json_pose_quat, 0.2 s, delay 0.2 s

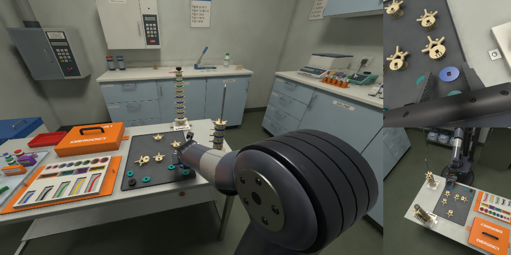R 520 62 48, 64 -1 -77, -2 -100 0, 54. Base. Head -12 32. Camera 28 134 540, 83 -18 -53, -21 -98 0
{"arm": {"position": [0.520, 0.062, 0.048], "rotation": [0.002, 0.940, -0.008, 0.340], "gripper": 0.054}, "base": [0.000, 0.000, 0.000], "head": [-0.217, 0.559]}

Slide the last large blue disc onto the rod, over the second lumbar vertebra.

{"arm": {"position": [0.525, 0.061, 0.034], "rotation": [0.002, 0.941, -0.008, 0.339]}}
